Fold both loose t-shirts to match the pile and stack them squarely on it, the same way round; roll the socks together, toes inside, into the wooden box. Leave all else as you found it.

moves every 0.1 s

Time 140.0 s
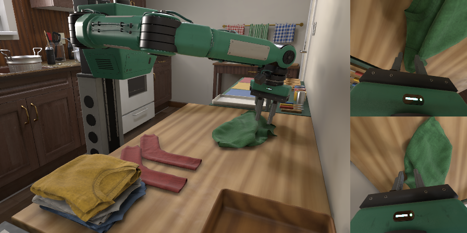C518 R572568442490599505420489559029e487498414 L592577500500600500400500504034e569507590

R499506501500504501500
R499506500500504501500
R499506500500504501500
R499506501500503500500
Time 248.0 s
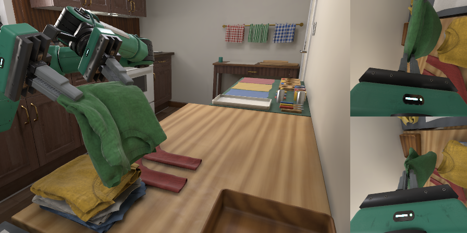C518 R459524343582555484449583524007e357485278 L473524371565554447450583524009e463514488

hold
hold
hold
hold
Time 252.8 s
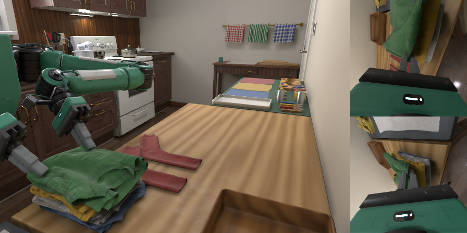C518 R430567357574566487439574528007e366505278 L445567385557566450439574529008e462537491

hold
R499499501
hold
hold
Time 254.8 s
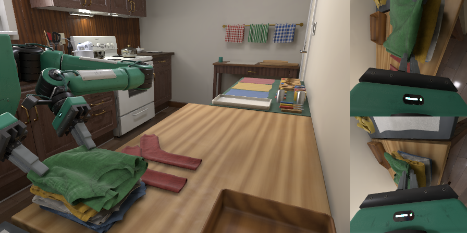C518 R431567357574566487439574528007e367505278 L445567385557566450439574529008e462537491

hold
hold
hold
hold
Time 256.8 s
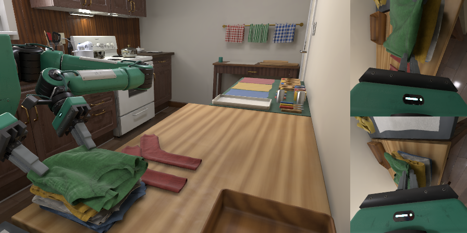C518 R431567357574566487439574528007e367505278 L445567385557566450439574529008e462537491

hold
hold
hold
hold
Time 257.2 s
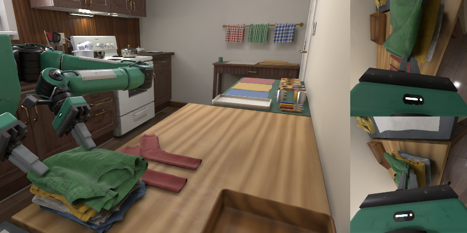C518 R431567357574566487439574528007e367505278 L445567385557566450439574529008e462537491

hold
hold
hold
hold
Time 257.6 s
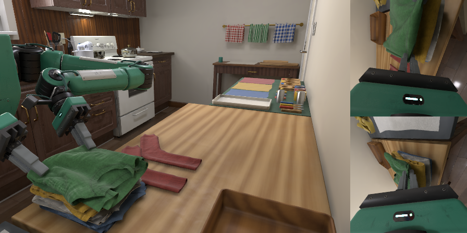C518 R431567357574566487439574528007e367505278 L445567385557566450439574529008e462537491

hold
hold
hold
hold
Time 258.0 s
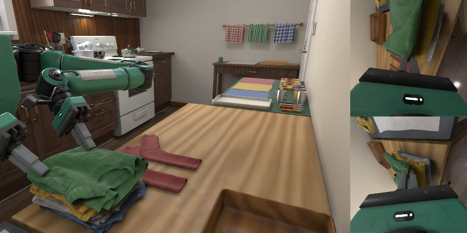C518 R431567357574566487439574528007e367505278 L445567385557566450439574529008e462537491

hold
hold
hold
hold
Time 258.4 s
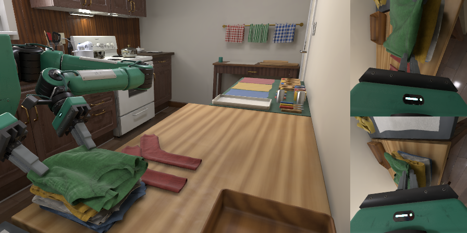C518 R431567357574566487439574528007e367505278 L445567385557566450439574529008e462537491

hold
hold
hold
hold
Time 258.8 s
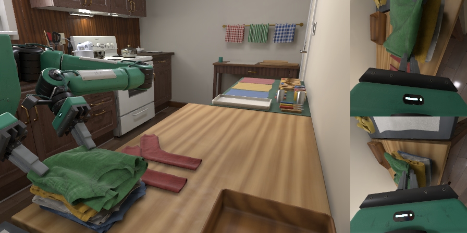C518 R431567357574566487439574528007e367505278 L445567385557566450439574529008e462537491

hold
hold
hold
hold
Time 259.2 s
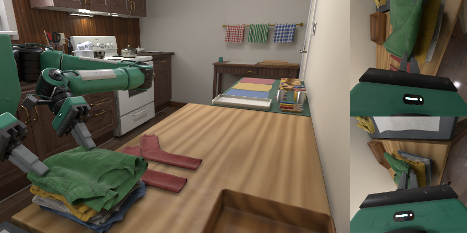C518 R431567357574566487439574528007e367505278 L445567385557566450439574529008e462537491

hold
hold
hold
hold
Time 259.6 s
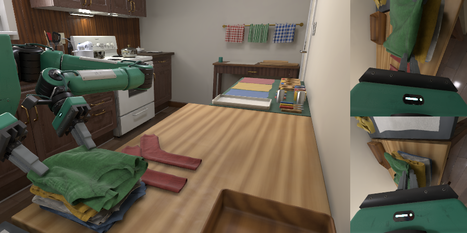C518 R431567357574566487439574528007e367505278 L445567385557566450439574529008e462537491

hold
hold
hold
hold
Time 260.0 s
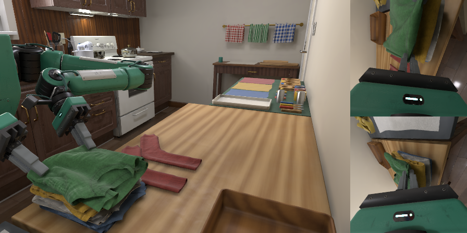C518 R431567357574566487439574528007e367505278 L445567385557566450439574529008e462537491

hold
hold
hold
hold
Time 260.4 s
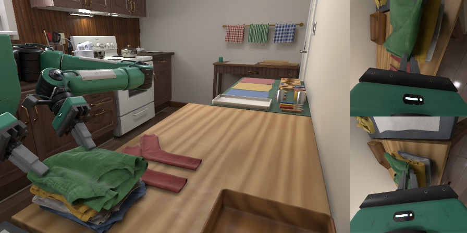C518 R431567357574566487439574528007e367505278 L445567385557566450439574529008e462537491

hold
hold
hold
hold
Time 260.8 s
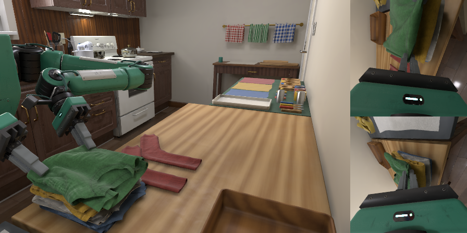C518 R431567357574566487439574528007e367505278 L445567385557566450439574529008e462537491

R498499500501500501500 L498499501
R497499501 L497498501500500501500
R497498502501500502500 L497498501501500502500
R497498502501500502500 L497498502501500502500
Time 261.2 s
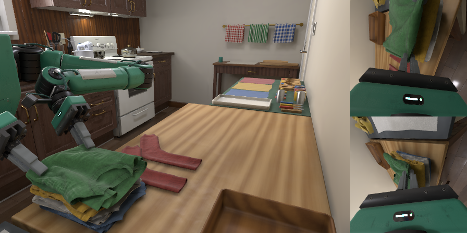C518 R430566358573568488438572530007e366505278 L444566385555567451438573529008e462536491

R496498501501500502500 L497498502501500502500
R496498501501500502510 L497499501501500502504
R498497501 L497498500
R499497501500500501509 L498496501501500501504
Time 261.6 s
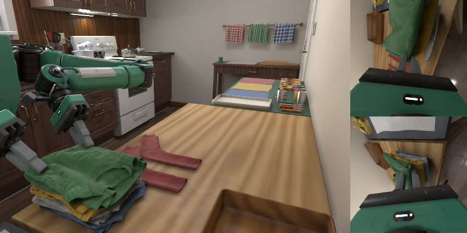C518 R429566358571569489436571530017e365504277 L443566386554569451436571530017e462536491

R499496501 L499496501
R499496500501500501506 L500496500500500501506
R499497500 L499496500500500501500
R499497500501500501500 L498497501501500501500
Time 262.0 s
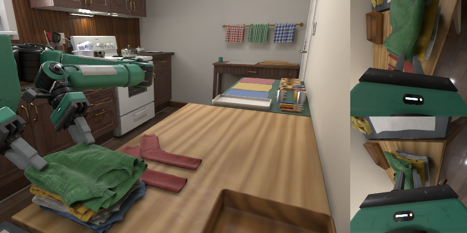C518 R429564358570571490435569531023e365503277 L443564386552570452435569531023e462535491

R497498501501500502500 L497498501501500502500
R495498502501500503500 L496498502501500503500
R494498503501500503500 L494499503502500504500
R493499504502500503503e499495501 L492499503502500504503
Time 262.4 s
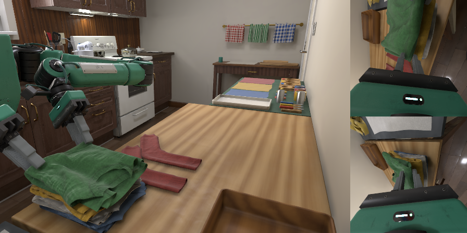C518 R427564359567573491432566532023e364502277 L442564387549574454432566532023e462534491

R492499504502500504500e499495501 L491499503501500503500
R491499504502500504500 L491498504501500503500
R492498504502500504500 L492498504502500504500
R492498504502500505503 L492498503503500505503
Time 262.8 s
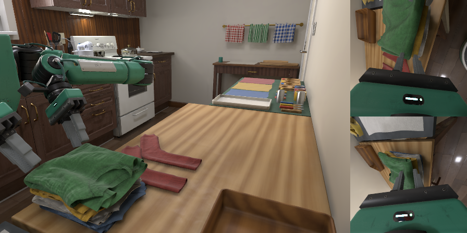C518 R424564361562578493428560534029e364500277 L438564388544578456428560534029e463533490

R492498504503500505500 L492498503503500506500
R492497503503500506500 L492497504503500506500e501494501
R491497503503500506500 L492497504503500506500
R492496504502500506500 L492497504502500506503
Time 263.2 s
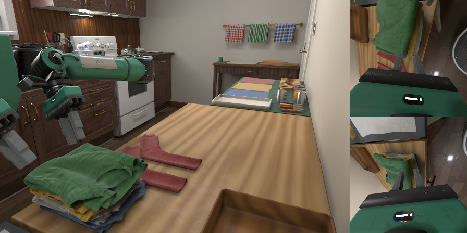C518 R421563362556583497423553537029e362499277 L435563390538583459423553537029e463531490

R494495503501498505500 L494495503501498505500
R496493501500497503504 L497493503501497504500
R496492500499497502500 L497492503501496503500
R496491500499496503506 L497491503500496504503
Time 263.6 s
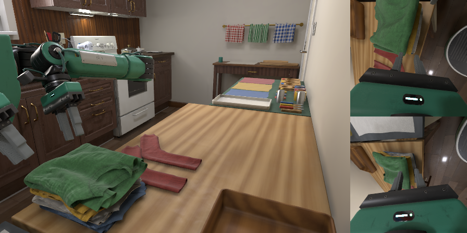C518 R419560362550586499419548533035e361497276 L433560391533586462418546533035e463529489

R497490500498495504500 L498490503500495505500
R498490499498495504500e496490501 L499490504501494505500
R498489499498495504500 L500489504501494505500
R498488500498495504504 L500488504500494506504
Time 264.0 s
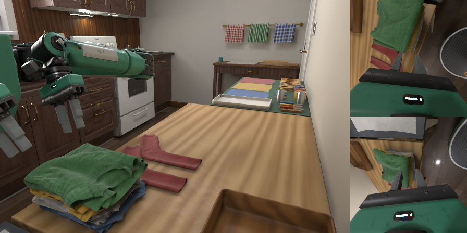C518 R418556362545589500414544526035e359493277 L433556392530589465412540527035e463527489

R498488500498494504500 L500488504500493506500
R498488500498494504500 L501488505501493506500
R499488500498493505500 L502487505501492506500
R500487500497491505503 L502487505500490506503
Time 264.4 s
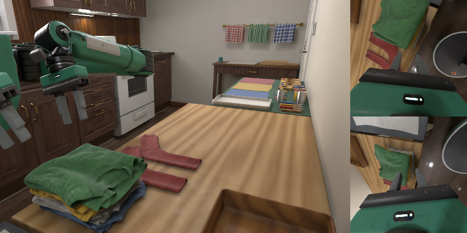C518 R418550362538593501408537514042e358490277 L434550395524592470406530515042e463524490

R501486500495488504500 L503488506500487505500
R501487500494485504500 L505487506500484504500
R503488500495484504500 L507487505500483504500
R506488499495484504500 L510488504500483505503
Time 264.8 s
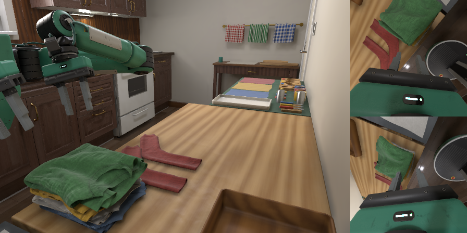C518 R419545362532595502406532490042e358488278 L437545397524594476403523492045e463521490

R507488499494485504500e504494505 L512488504500483505500e500484504
R508487499494484503504e505493507 L514487505500483504500e497477507
R509487499494484503500 L514487505500483504500e498485504
R511488498494485504505 L515488504500483504500e499491504
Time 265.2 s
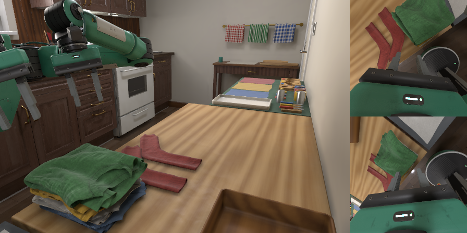C518 R423540361527596500409525468046e361485281 L443540399523596481406517469045e463514492

R513490498495486504500 L518489503500484504500e498488505
R513490498495486503500 L519489503500485504503e497484506
R513489498495486503500 L518489503500485504500e497485506
R513489498495487503500 L518490503500485504500e499494502
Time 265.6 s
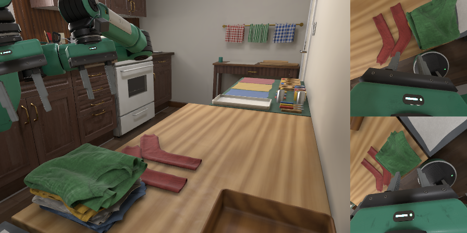C518 R430535360520598498418515444047e365484284 L452535400520597487417510445048e461508495

R513491498495488502503 L518491503500486503500e500499500
R513492498495488502500 L518491503500488503500e499496500
R512492498496489502500 L517492502500489503500e498491502
R511492498497490502500 L516492502500489502503e497486502
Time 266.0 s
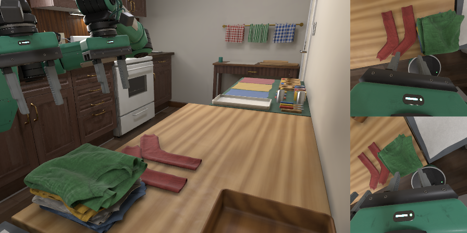C518 R436532359517598494429508430050e369483288 L461532401517598491429506430048e461505495

R510494498497492502500 L514493502500490502500e498490501
R508495499497493502500 L512494501500492502500
R504497500 L507497501
L501499500500499500500
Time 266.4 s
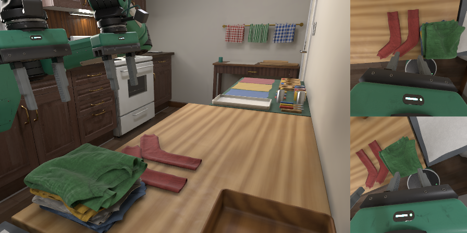C518 R440530359515599493435504424050e372482290 L466530402515599492435504424051e460502495

L498499500
hold
R499499500
L499499500
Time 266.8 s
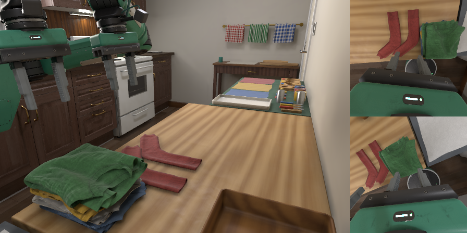C518 R439530359515599493435505424050e372482290 L465530402515599492435504424051e460502496

R499499500500499500500
hold
hold
hold
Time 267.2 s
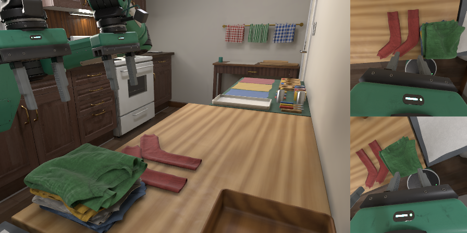C518 R439530359515599493436504424050e372482290 L465530402515599492435504424051e460502496

B503505500
B509514500
B515524500
B521533500
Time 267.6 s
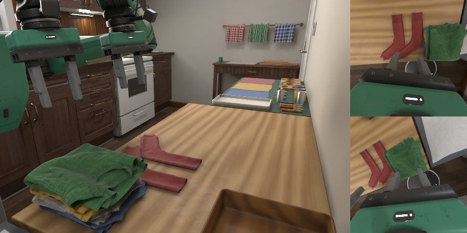C518 R447530363516599493436505424050e377482294 L473530406516598493435505424051e466502499

B526541500
B530546500
B532551501
B533553501
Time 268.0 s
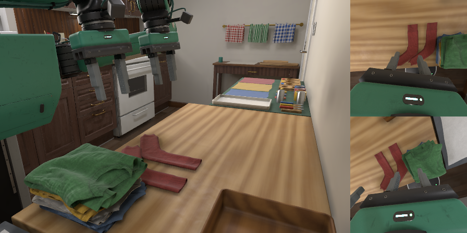C518 R469530377515599493436505423050e398482307 L495530420516599493436504424051e486502512

B534553500
B533552500
B531550500
B528544501
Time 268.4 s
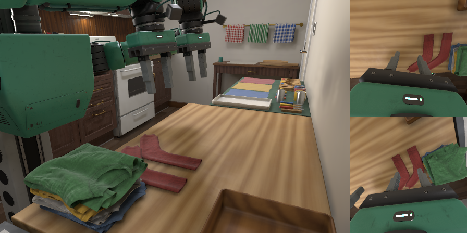C518 R492530392515599493436504423050e421482321 L518531435515599492436504424051e509502527

B524537501
B519529500
B513521500
B507511500
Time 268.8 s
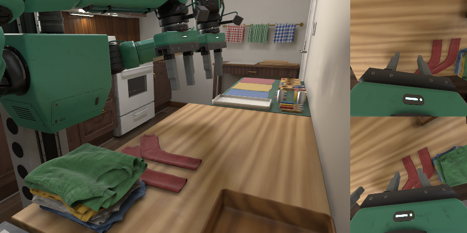C518 R503530399515599493436504423050e435482330 L529530441515599492436504424051e523502535

hold
hold
hold
hold
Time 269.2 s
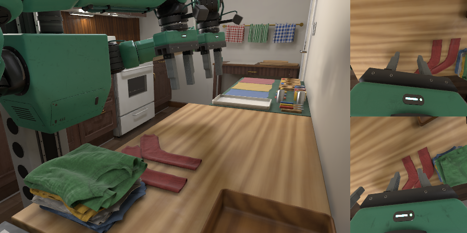C518 R503530398515599493436505423050e436482330 L529530441516598492436504424051e524502536

hold
R499502497500504501500 L499499502
R498505493500508501497 L497498504500499501500
R498508491500510501500 L497498505500498501500
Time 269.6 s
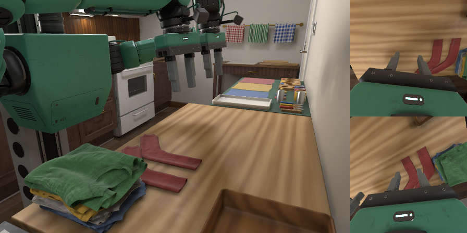C518 R503532397514599492430504429047e436483330 L529530443514599493436504423051e524502537

R499509491501511502500 L497499506501498501500
R499509491501513503500 L498500507501498501500
R499510490500514503500 L498499508500498501500
R499512490500515502500 L497499509500498501500
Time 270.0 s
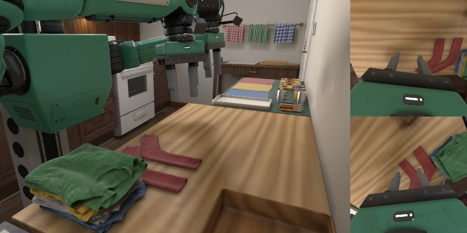C518 R504537393508599490417501444047e436484329 L529530446513599494439503421051e523503539

R498513490500515502496 L497499508501497502500
R498514489500516503500 L497499508501497502500
R499515489501517503500 L497499509501497502503
R499515490501517503500e501505499 L497499510501497502500e498498508
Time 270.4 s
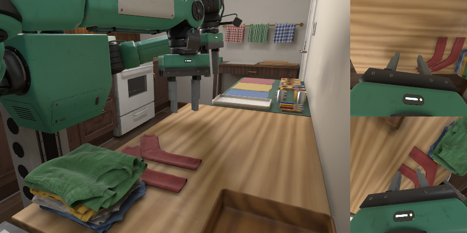C518 R503544388501600490406498467043e436487328 L528530450510599496442502418051e522503542

R498515491501518503496 L497499510500497502500e496496509
R498516492500518503500 L497499511500497501500e496497509
R498517491500518504500 L497499511501497501500
R498517492501518503500 L497499510501497502500
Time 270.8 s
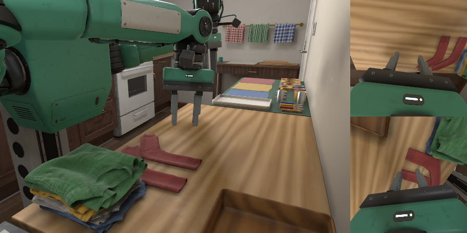C518 R503551384493599492400492495039e437489327 L527530455508600497446502416054e520502546

R498517493501518503500 L497499510501497502500
R497516494500515502500 L496499510501497502500
R497517495499512501497 L496499510500498502500
R497517495498510501500 L497499509500498502500
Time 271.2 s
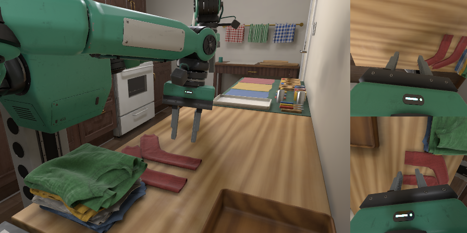C518 R502559382488599493402489517036e437493326 L526530460505600498450500414054e519502550

R498517496498509501500 L498499509501497502500
R498517496498508500500 L497499509501497502500
R498516496498508500500 L497499509501497501503
R498515497499508500500 L497499508501498501500e497498506
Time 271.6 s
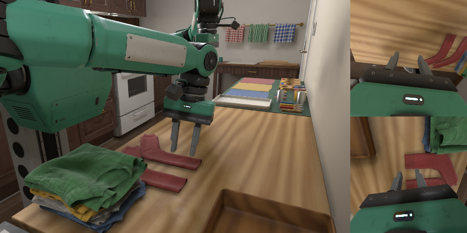C518 R502567380486599492405489530036e438496326 L526530464503600499454501411057e518503553

R498514498499507500500 L497499508500498502500e495494507
R497514497499507500500 L497499507500498501500e496496506
R498513498499506500500 L498499506501498501500e497496505
R499511499499505500500 L498500505501498501500e498497502
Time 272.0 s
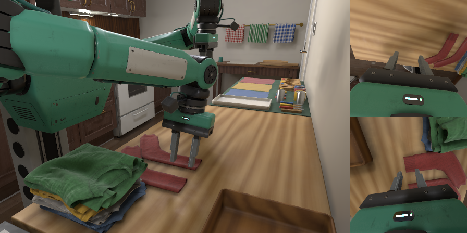C518 R502573379485599492409490539036e438499325 L525530467500600500456500410057e516501556

R499509499499505500500 L498499505500499501500e498500503
Re502500502
hold
R499499500
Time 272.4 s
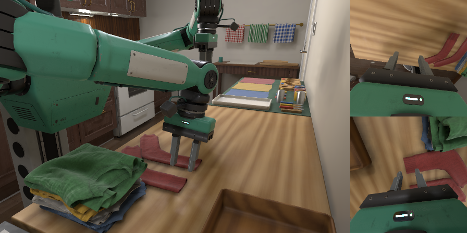C518 R501575379485598492410490543036e439499326 L525530468500600500457500410057e515501557

hold
hold
hold
hold
